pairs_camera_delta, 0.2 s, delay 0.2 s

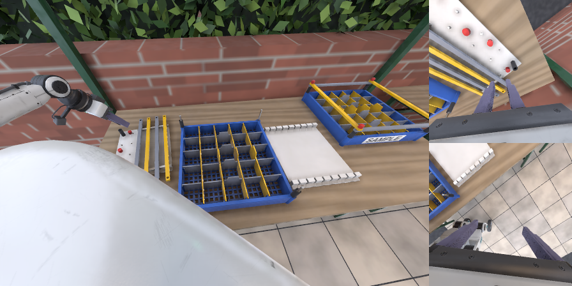R 463 197 167, -1 64 77, 79 47 -39, 128. L -420 -91 654, 18 27 95, -92 -30 26, 32. Base. Head 33 50. Camera 549, 0 -64 -77

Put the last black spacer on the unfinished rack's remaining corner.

R: position x=+0 y=+0 z=+0 rotation rx=-0.1 ry=+0.0 rz=+0.0 | L: position x=-50 y=+10 z=+41 rotation rx=+1.0 ry=-0.6 rz=-0.8 | base forward=+0 left=+0 turn_left=+0.0
